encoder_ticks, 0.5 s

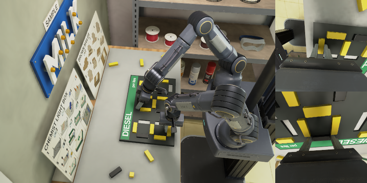R joints -31 49 -7 95 -41 33 57, 533 -10 918, 34 0 -94, 0 100 0, 67. L joints -3 27 12 123 -39 42 -44, 363 148 917, 0 0 -100, 100 1 0, 19. Torso joints 536. Base. Camera 452 813 2008, 7 -63 -77, -99 -11 1
1694,2604,1967,3125,1587,2427,2695,67,2011,2359,2179,3447,1605,2529,1548,19,536,0,0,2048

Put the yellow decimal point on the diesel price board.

1698,2583,1977,3122,1595,2448,2677,66,2014,2340,2191,3442,1624,2551,1532,34,536,0,0,2048
